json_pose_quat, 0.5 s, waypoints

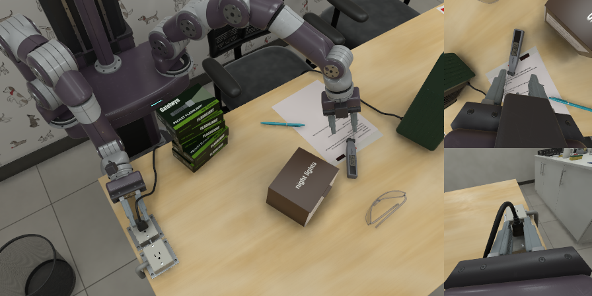R 488 -148 59, 96 -10 -26, -9 -99 4, 25. L 580 461 123, 28 15 -95, -61 -73 -30, 46. Camera 944 -144 954, -49 28 -83, 53 85 -3
{"right": {"position": [0.488, -0.148, 0.059], "rotation": [0.045, 0.794, -0.024, 0.606], "gripper": 0.025}, "left": {"position": [0.580, 0.461, 0.123], "rotation": [0.122, -0.925, 0.344, -0.108], "gripper": 0.046}}

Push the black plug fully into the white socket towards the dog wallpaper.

{"right": {"position": [0.487, -0.148, 0.049], "rotation": [0.045, 0.794, -0.025, 0.606], "gripper": 0.015}}
